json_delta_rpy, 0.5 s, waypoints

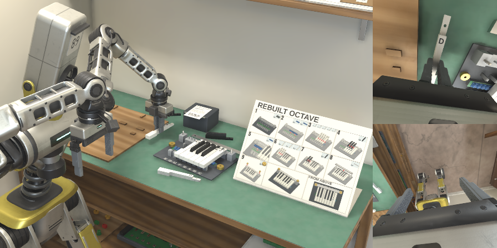R 322 -112 341, 0 0 -100, 0 -100 0, 110. L 48 595 44, 0 0 -100, 99 -11 0, 13. Base. Camera 1098 -967 1033, -45 77 -46, 86 52 2

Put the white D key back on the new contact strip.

{"right": {"position": {"x": 0.0, "y": -0.1, "z": 0.0}}, "left": {"position": {"x": 66.3, "y": -25.9, "z": 37.9}, "rotation": {"roll": -0.1, "pitch": 0.0, "yaw": 0.0}, "grip": 0.00}}
